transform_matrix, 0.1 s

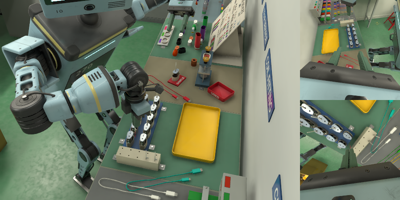R 501 -156 955, -1 0 -100, 95 -31 -1, 1. L 364 263 1092, 23 -76 -61, -97 -14 -20, 50. Base. Camera 991 -685 1720, -46 57 -67, 78 63 0
right matrix: 0.313 0.950 -0.005 0.501 0.950 -0.313 0.002 -0.156 0.001 -0.006 -1.000 0.955; gripper: 0.001
left matrix: -0.068 -0.970 0.235 0.364 -0.637 -0.139 -0.758 0.263 0.768 -0.201 -0.609 1.092; gripper: 0.050
base: 0.000 0.000 0.000

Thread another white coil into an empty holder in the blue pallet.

right matrix: 0.555 0.832 -0.014 0.484 0.832 -0.555 0.002 -0.138 -0.006 -0.013 -1.000 0.955; gripper: 0.000
left matrix: -0.068 -0.970 0.235 0.364 -0.637 -0.139 -0.758 0.263 0.768 -0.201 -0.609 1.093
